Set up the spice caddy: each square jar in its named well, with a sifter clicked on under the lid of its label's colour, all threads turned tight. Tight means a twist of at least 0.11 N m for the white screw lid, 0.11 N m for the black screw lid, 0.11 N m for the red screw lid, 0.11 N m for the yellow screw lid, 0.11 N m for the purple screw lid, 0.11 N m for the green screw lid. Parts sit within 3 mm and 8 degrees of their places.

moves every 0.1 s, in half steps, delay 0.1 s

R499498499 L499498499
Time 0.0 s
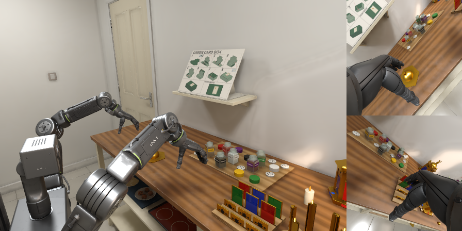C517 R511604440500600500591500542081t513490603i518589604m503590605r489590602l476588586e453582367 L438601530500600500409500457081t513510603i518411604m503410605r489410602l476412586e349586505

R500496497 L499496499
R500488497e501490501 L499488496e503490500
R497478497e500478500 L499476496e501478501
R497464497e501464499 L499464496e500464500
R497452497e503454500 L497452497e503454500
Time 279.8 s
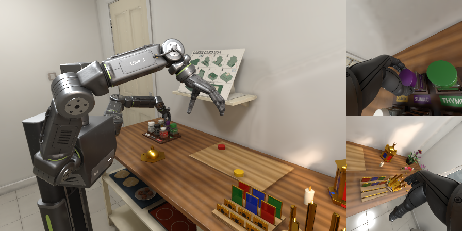C517 R523548418500600500598500478081t513490603i518589604m503590605r489590602l476588586e432527397 L484634656499600500458499409041t513488604i519435605m505435605r491464547l482465542e409579598

L499500501500540500500
L499500501500568500500
L499500501500594500500
L499500501499614499500
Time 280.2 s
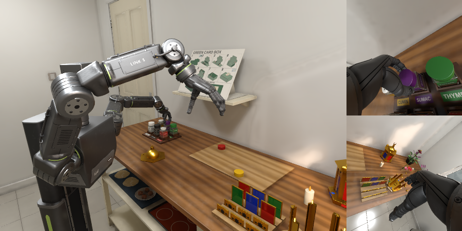C517 R523548418500600500598500478081t513490603i518589604m503590605r489590602l476588586e432527397 L484634656498600499441499419041t513488604i519435605m505435605r491464547l482465542e408580598

L499500501500626497500
L500500500500632497500
L500498500502618496500
L501498499502580496500t498487498i500505500m500506499
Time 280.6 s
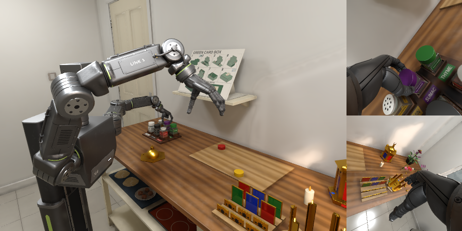C517 R523548418500600500598500478081t513490603i518589604m503590605r489590602l476588586e433527397 L484634657498600500404498473041t514488605i519435605m505435604r491464547l482465542e411589599

L500498497500542497500
hold
hold
hold
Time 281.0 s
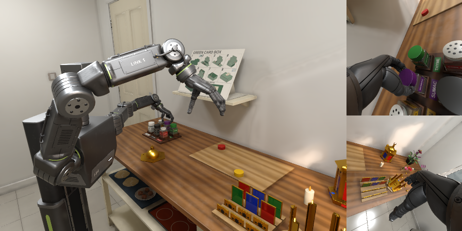C517 R523548418500600500598500478081t513490603i518589604m503590605r489590602l476588586e432527397 L485634657499600501400499508041t513488604i520434605m505435605r491464547l482465542e421591600

L499500499500494500500t499489498m500506499
L499500499500486500500t500495500i500502500m500502500
L499500499500464500500t501500500i500499500m500499500
L497500500500438500500t501501500m500499500
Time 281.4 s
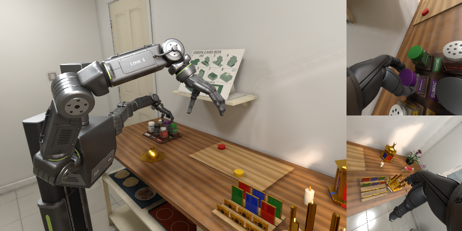C517 R523548418500600500598500478081t513490603i518589604m503590605r489590602l476588586e432527397 L485634656499600501400499506041t513488604i520434605m505434605r491464547l482465542e420591600

L497500500500410500500t500501500i500498500m500498500
L497498497501390499500t500502500i500497500m500497500e437454494
L499496496501380499500t500504500i500495500m500495500
L500496494502376496500r500500501l500501501
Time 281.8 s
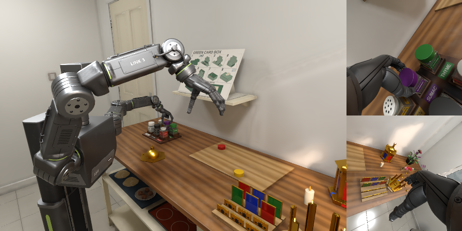C517 R523548419500600500598500478081t513490603i518589604m503590605r489590602l476588586e432527397 L484635657497600500407497462046t513491604i520432605m505432605r491464547l482465542e409587599

L502496496502374496500t500502500m500497500r500502505l500502504
L500498497503372497500r500501504l500501503e542472501
L500498500503372497500r500502505l501501505
L499496501503378497500r500500503
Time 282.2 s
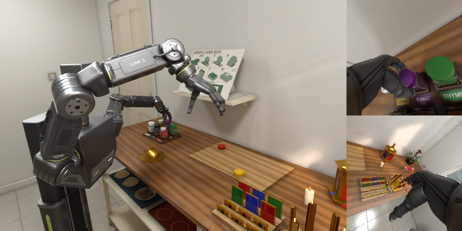C517 R523548418500600500598500478081t513490603i518589604m503590605r489590602l476588586e433527397 L485635656498600499454498411053t513494604i520428605m505428605r492465550l482467545e410578598

L497498500501410499500l500500503
Lr500500502
L496498498l500500501
hold
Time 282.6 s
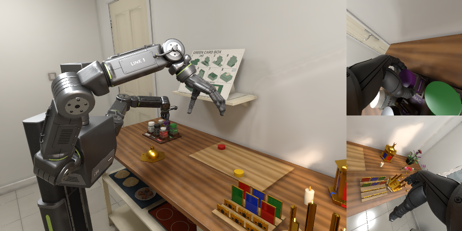C517 R523548418500600500598500478081t513490603i518589604m503590605r489590602l476588586e432527396 L485635656500600499508499400053t513494604i520428605m505428605r492465554l482467549e419579599

Lr500501501
hold
L499498499501502501500t500494500i500506500m500506500
L497498500500508500500t500488500i500512500m500511500
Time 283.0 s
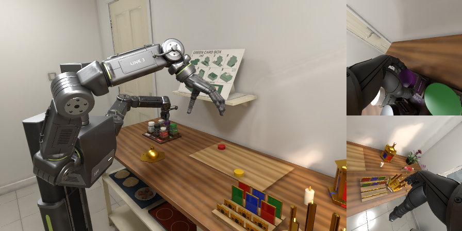C517 R523548418500600500598500478081t513490603i518589604m503590605r489590602l476588586e432527396 L485635656500600499510499401053t513494604i520428605m505428605r492467555l482467550e419579599

L496496498500522500500t500488500i500512500m500512500
L496496498500544500500t500501500i500512500m500506500
L496498498500570500500t500496499i499500499m500500499
L497498497499598499500t500489499i499501499m500502499r500499498l500500499
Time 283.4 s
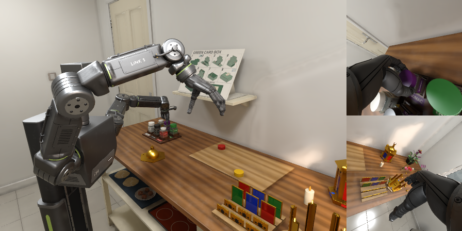C517 R523548418500600500598500478081t513490603i518589604m503590605r489590602l476588586e432527396 L485634657499600499494499400042t513492605i521438606m505436606r492467555l482467550e417578599

L497498497499616499500t500483498i499501499m500503499r500500497l501500498
L497496497500626497500t500486499i499505500m500505499
L497496500502630496500i499507499m500507498r500500498l501499498
L497496503502630496500t499488498i499508499m500508498r500500498l501500498
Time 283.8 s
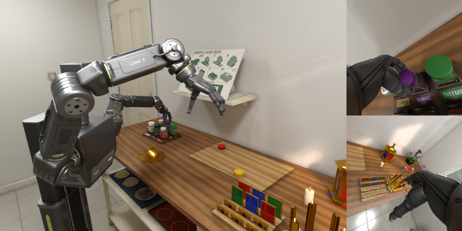C517 R523548418500600500598500478081t513490603i518589604m503590605r489590602l476588586e432527396 L484635656498600499435497424041t514488605i520434606m505434605r492467553l482467548e409578598

L499498501502632496500r500500498l500500498
L500498500500632497500
L503498497500610497500m500506499r500500498l500500498
L502496496500572497500
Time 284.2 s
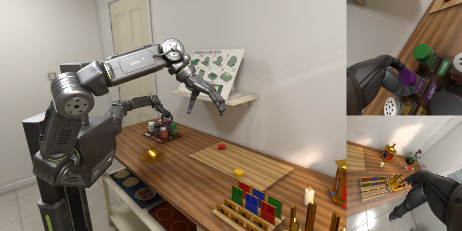C517 R523548418500600500598500478081t513490603i518589604m503590605r489590602l476588586e432527397 L484635657498600500401498487041t514489604i520436605m505435605r492467551l482467546e412588599

L500496497500534497500
L497498497r500499498l500499499
hold
hold
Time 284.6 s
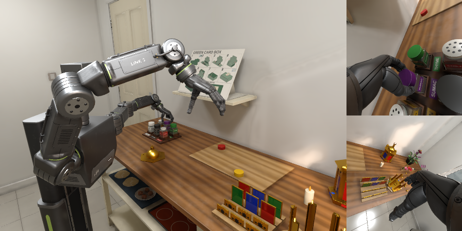C517 R523548418500600500598500478081t513490603i518589604m503590605r489590602l476588586e432527396 L484635657499600501400499509041t513489604i520436605m505435605r492466549l482466544e421591600

hold
L500496497500494500500t499490499i500505500m500505499r500499499l500499499
L499496496500486500500t500497500i500502500m500502500r500499500l500499500
L499496496500462500500t500501500i500499500m500499500r500501500l500500501
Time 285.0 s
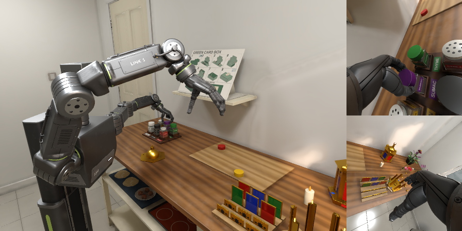C517 R523548418500600500598500478081t513490603i518589604m503590605r489590602l476588586e432527396 L485635656499600501400499507041t513489604i521435606m505434605r492465548l482465543e421591600

L497498497500438500500t500501500m500499500r500501501l500501501
L496498498500408500500t500501500i500498500m500498500l500501500
L496498498501388499500t500502500i500497500m500497500
L499496496501376499500t500504500i499494500m500495500r500500501l500500501
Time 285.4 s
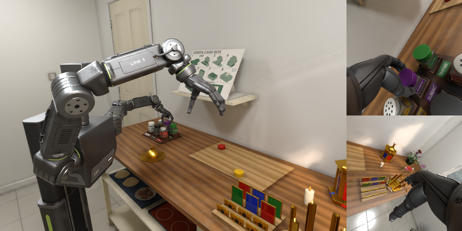C517 R523548418500600500598500478081t513490603i518589604m503590605r489590602l476588586e432527396 L484635657497600500405497470046t513491605i521433606m505433606r492466548l482466544e412588599

L500496494502374496500t500503500i499494500r500500503l501501502
L502496496502372496500i499496500r500501503l501501504e526448495
L501498499502370496500i500499500r500501503
L501496501503368497500r499499503l500500503
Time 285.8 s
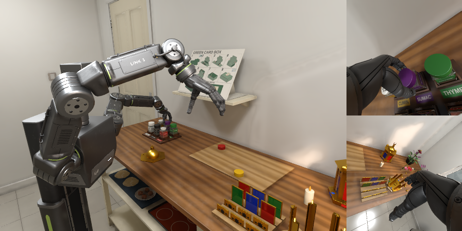C517 R523548418500600500598500478081t513490603i518589604m503590605r489590602l476588586e432527397 L484635656498600499448498415054t513494605i520427606m505428606r492467551l482467547e409576598

L499496501503374497500i500501500r499499503l500500502
L497498500503408500500r500499503
Lr500500502l500500501
Ll500500501
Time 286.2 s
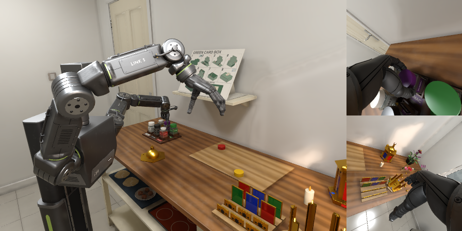C517 R523548418500600500598500478081t513490603i518589604m503590605r489590602l476588586e432527397 L485634656499600499509499400054t513494605i520428606m505428606r492466555l482467549e419577598

L496498498500494500500
hold
hold
L499498499500504500500t500494500i500505500m500506500
L499498499500514500500t500489500i500510500m500511500
